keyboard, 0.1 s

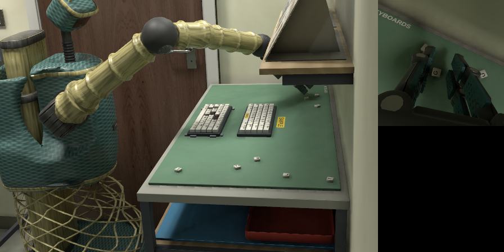R 407 535 1924, 70 71 -4, -6 -1 -100, 30. Base. Camera 600, -2 33 94, 100 7 0

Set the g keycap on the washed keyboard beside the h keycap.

> d4 f4 j1
